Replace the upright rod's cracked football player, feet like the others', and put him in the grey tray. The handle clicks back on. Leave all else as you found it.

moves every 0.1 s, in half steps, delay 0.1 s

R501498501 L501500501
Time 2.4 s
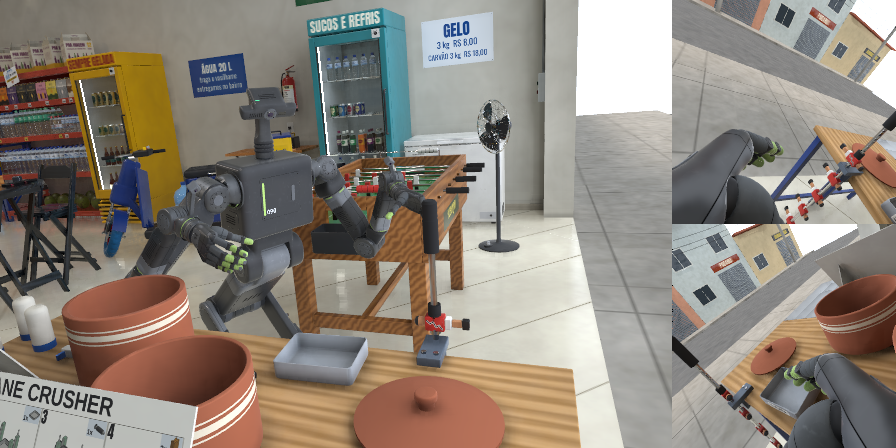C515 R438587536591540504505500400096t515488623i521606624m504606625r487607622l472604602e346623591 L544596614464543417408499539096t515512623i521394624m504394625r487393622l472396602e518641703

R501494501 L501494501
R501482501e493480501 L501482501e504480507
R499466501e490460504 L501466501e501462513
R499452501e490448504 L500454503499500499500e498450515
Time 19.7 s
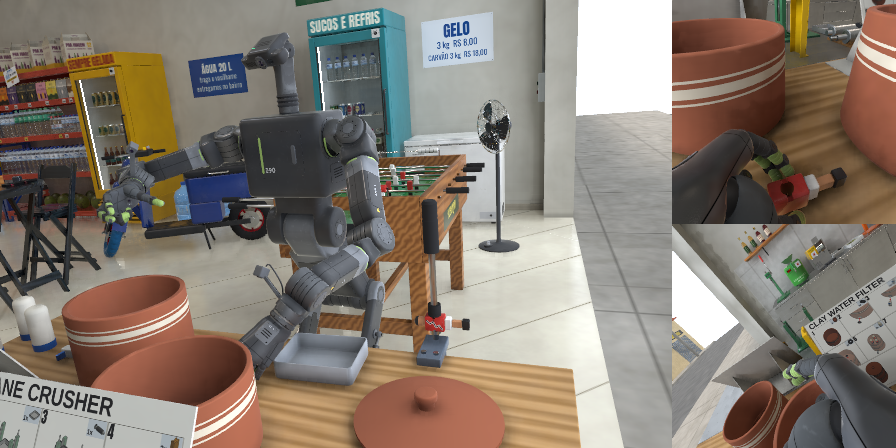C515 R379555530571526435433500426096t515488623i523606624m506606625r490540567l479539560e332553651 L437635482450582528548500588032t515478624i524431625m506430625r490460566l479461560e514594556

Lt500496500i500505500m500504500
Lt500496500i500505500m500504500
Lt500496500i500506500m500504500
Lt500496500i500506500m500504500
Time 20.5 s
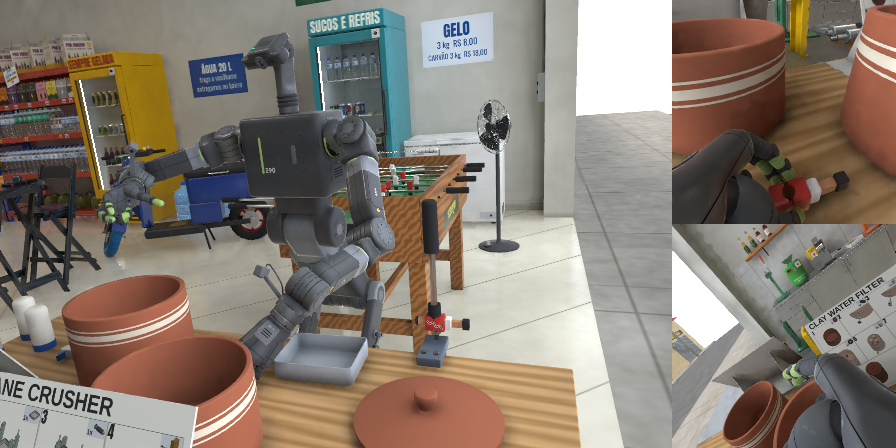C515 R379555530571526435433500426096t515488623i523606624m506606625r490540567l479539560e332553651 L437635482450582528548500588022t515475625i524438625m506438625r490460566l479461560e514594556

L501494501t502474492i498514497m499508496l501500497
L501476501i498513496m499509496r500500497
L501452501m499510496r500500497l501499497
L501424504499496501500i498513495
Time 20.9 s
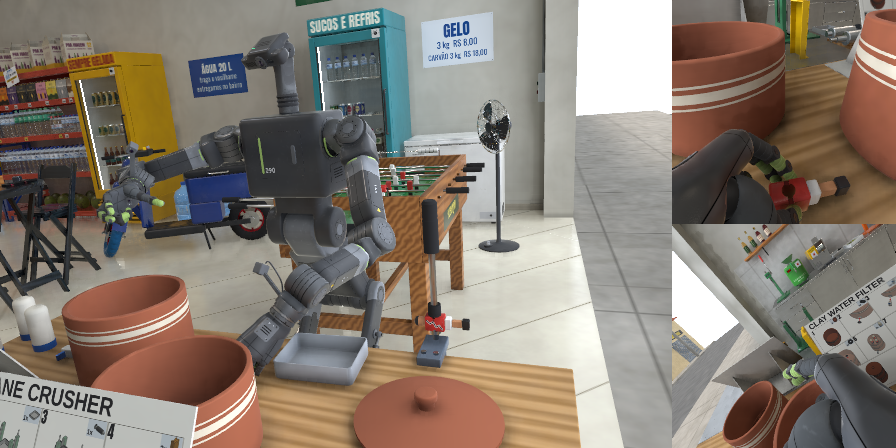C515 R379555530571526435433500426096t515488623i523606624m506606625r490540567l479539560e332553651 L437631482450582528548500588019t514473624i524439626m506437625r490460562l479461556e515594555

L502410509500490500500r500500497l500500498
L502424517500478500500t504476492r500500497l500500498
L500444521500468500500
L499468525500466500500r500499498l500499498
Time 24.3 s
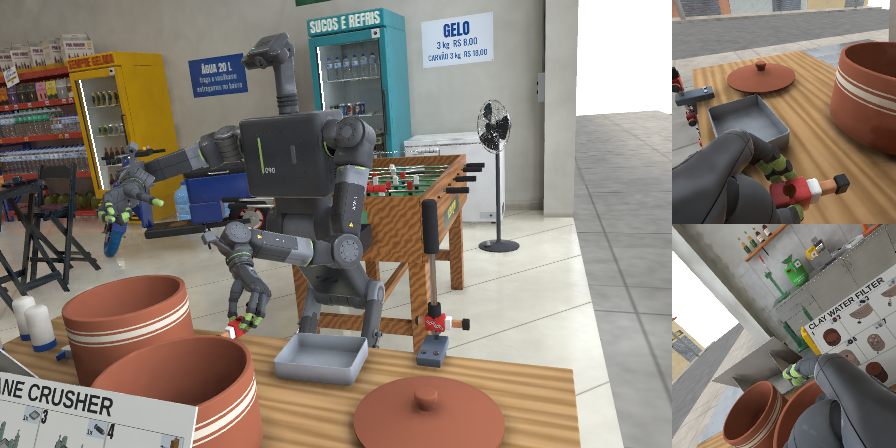C515 R379555530571526435433500426096t515488623i523606624m506606625r490540567l479539560e332553651 L435622508470582451415500553019t516473625i525439626m506438625r490457556l478458551e494608580

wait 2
L504516502
L504536502
L503546500
L503544500e508504503
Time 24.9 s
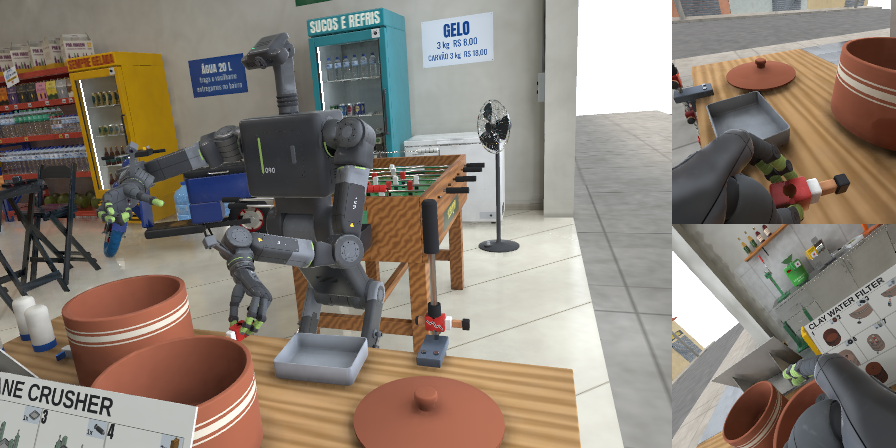C515 R379555530571526435433500426096t515488623i523606624m506606625r490540567l479539560e332553651 L435627508470582451415500553019t516473625i525439626m506438625r490457556l478458551e495609582

L501534501
L503524500i496516494m500508497
L501516501
L501514501
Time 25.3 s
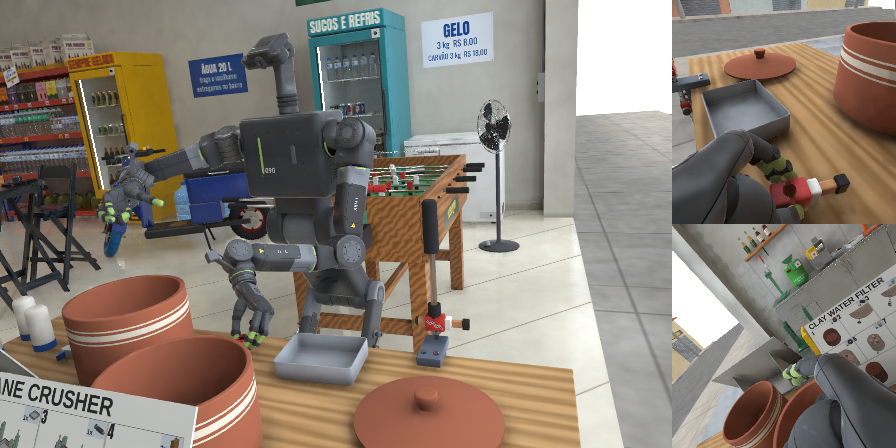C515 R379555530571526435433500426096t515488623i523606624m506606625r490540567l479539560e332553651 L435634507470582451415500553019t516473625i524439626m506438625r490457556l478458551e496609582

hold
Lt503477492m500507497
L503500500
hold
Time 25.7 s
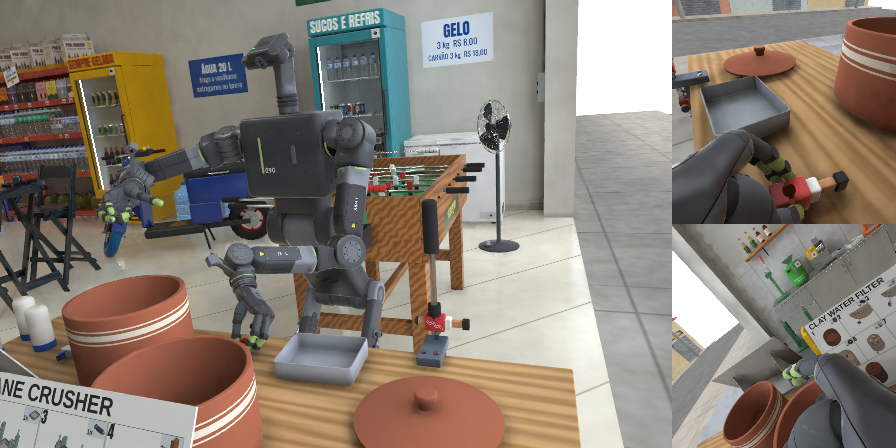C515 R379555530571526435433500426096t515488623i523606624m506606625r490540567l479539560e332553651 L435635508470582451415500553019t516473625i523438626m506438625r490457556l478458551e496609582

Lt502482495i499512496m500505498
Lt500494499i500504499m500502499
L503498500t500501500i500499500m500499500
Lt500501500i499498500m500499500
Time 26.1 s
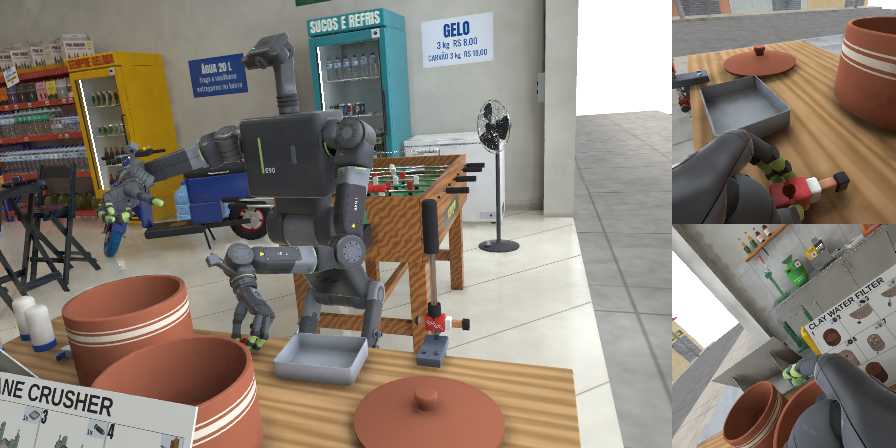C515 R379555530571526435433500426096t515488623i523606624m506606625r490540567l479539560e332553651 L435635508470582451415500553021t516474625i523438626m507437625r490457556l478458551e496609582

Lt500501500i499498500m500498500
Lt500502500i499498500m500498500
L501494501t500505500i500494500m500494500r500501501l500501501
L501478501t500509500i501488500m500489500r500501502l500501504
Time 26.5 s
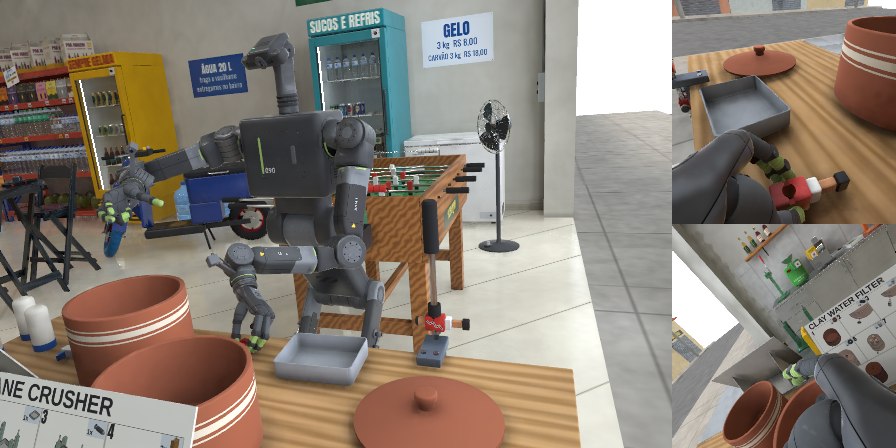C515 R379555530571526435433500426096t515488623i523606624m506606625r490540567l479539560e332553651 L435635508470582451415500553026t516476625i522435626m507435625r490457556l478458551e496609582

L501460501t500512499i501485499m500486500r500502506l500501503
L503454500t500507499r500501504l501501505
L501454499t500497500i500501500m500501500l501501504
L503452500500502500500t499500500i500499500m500499500r500502503l501501504
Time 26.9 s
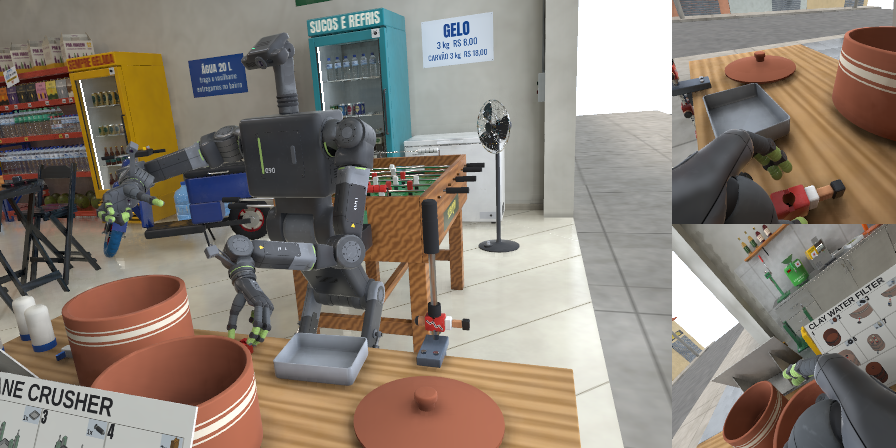C515 R379555530571526435433500426096t515488623i523606624m506606625r490540567l479539560e332553651 L435629508470582451415500553050t516486624i523421625m507421625r490459561l478460555e495609582

L503444503500506500500t499502500i500498500m500497500r500502503e501492483
L505432506500516500500t500510500i500490500m500490500r500501503e515494478
L506426510500528500500t500502500i500498500m500498500l500500501e525496477
L509434513500534500500t500505500i500496500m500496500r500499502e535498482
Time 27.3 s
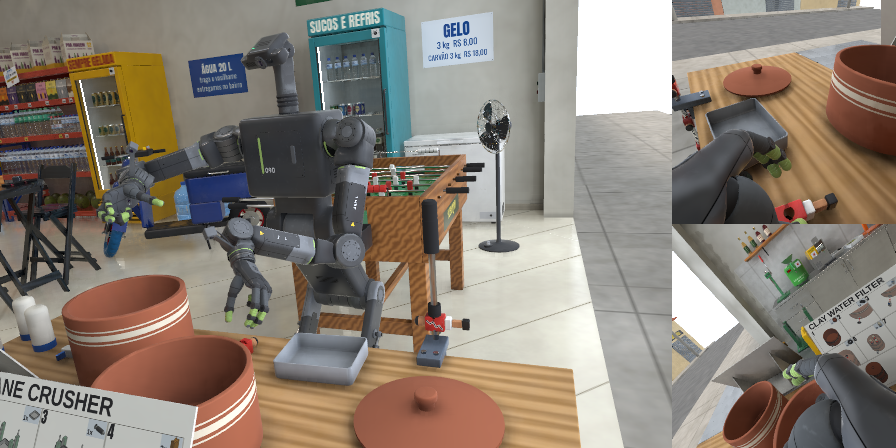C515 R379555530572526435433500426096t515488623i523606624m506606625r490540567l479539560e332553651 L435615509466582454420500560058t515490624i523416626m507416625r490461564l479461559e498607577

L509444513500538500500t500502500e539498484
L509456513501538501500t500508500i500492500m500491500e540498485
L509462513501538501500t500512500i500488500m500487500e540496485
L508464515500538500500t500513501i500484500m500484500e540494485
